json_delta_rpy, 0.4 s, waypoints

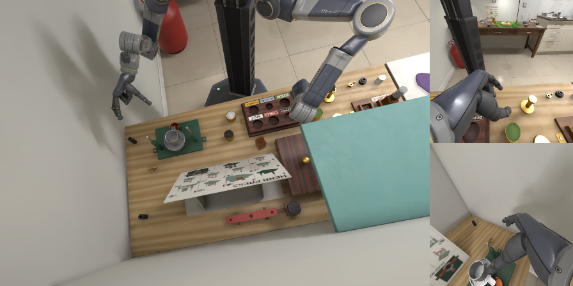R 530 -190 269, 50 50 -71, 70 -71 0, 96, tips 12 -15 122, 22 110 122, 4 110 125, -10 42 56, -22 42 51. L 204 429 131, -42 45 -79, 75 66 -2, 29, tips 15 -16 124, 15 -77 126, 6 -43 74, -9 -40 66, -22 -39 59. Base. Camera 755 345 999, -24 -24 -94, -33 93 -16

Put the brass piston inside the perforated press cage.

{"right": {"position": {"x": -0.1, "y": 0.3, "z": 0.5}, "rotation": {"roll": -0.1, "pitch": -0.1, "yaw": 0.0}, "thumb": {"thumb_x": 0.0, "thumb_y": -0.1, "thumb_z": 0.2}, "index": {"index_x": 0.0, "index_y": -0.6, "index_z": 0.0}, "middle": {"middle_x": 0.2, "middle_y": 0.5, "middle_z": 0.1}, "ring": {"ring_x": -0.1, "ring_y": -0.6, "ring_z": 0.2}, "little": {"little_x": 0.3, "little_y": 0.0, "little_z": 0.0}}, "left": {"position": {"x": -42.1, "y": 56.4, "z": -12.4}, "rotation": {"roll": 0.3, "pitch": -0.8, "yaw": -11.7}, "thumb": {"thumb_x": 0.2, "thumb_y": -0.3, "thumb_z": 0.5}, "index": {"index_x": 0.6, "index_y": 0.1, "index_z": 0.1}, "middle": {"middle_x": 0.0, "middle_y": 0.0, "middle_z": 0.1}, "ring": {"ring_x": 0.0, "ring_y": 0.0, "ring_z": 0.1}, "little": {"little_x": 1.0, "little_y": -0.3, "little_z": 0.1}}}
